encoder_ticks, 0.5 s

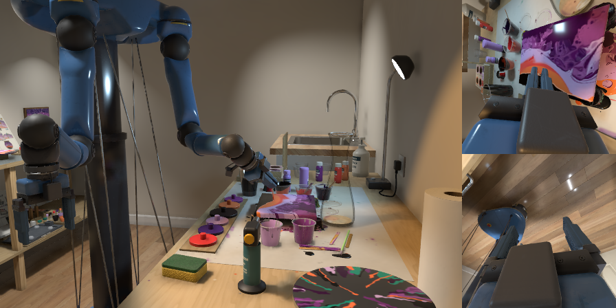R joints 45 9 104 0 -113 -45, 363 -499 132, 0 0 -100, 1 -100 0, 94. L joints -23 15 81 -50 -98 26, 541 201 128, 22 73 -65, 26 -68 -68, 9. Torso joints 757. Base. Camera 1161 -898 426, -58 80 -15, 81 59 -1
2561,2149,3228,2050,768,1532,94,1782,2217,2966,1478,927,2347,9,757,0,0,2048

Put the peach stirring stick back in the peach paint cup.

2561,2150,3228,2050,767,1532,94,1774,2190,3006,1487,952,2317,0,757,0,0,2048
